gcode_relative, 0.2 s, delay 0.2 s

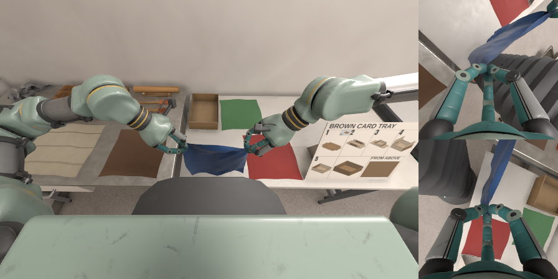R 327 -135 1089, 1 47 -88, 98 -16 -8, 1, tips 0 -9 146, 6 5 147, -8 2 147. L 329 89 1089, 0 -52 -85, -7 -85 52, 0, tips 0 6 148, 8 -6 149, -6 -3 149. Base. Head 0 57. Camera 96 0 1495, 54 0 -84, 0 -100 0

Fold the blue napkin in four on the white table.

T1 G91 G1 X3.9 Y-1.6 Z-8.6 A0.0 B0.0 C0.0 S4.9
T2 G91 G1 X4.6 Y0.9 Z-8.3 A0.2 B0.0 C0.1 S15.2
